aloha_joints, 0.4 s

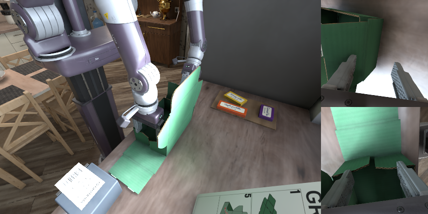R joints -2 37 35 88 0 20 -89, 438 -175 83, -1 0 -100, -100 -2 1, 80. L joints 10 42 41 82 70 44 -76, 444 106 91, 7 -66 -75, 7 75 -65, 66. Torso joints 952. Base. Camera 653 -429 497, -41 63 -66, 85 53 -2
[0.168, 0.740, 0.708, 1.426, 1.222, 0.775, -1.329, 0.70, -0.036, 0.650, 0.613, 1.537, -0.008, 0.353, -1.549, 0.85, 0.952, 0.000, 0.000, 0.000]

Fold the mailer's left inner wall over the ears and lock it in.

[0.014, 0.724, 0.714, 1.431, 1.307, 0.705, -1.257, 0.58, -0.032, 0.682, 0.608, 1.513, 0.009, 0.365, -1.574, 0.86, 0.951, 0.000, 0.000, 0.000]
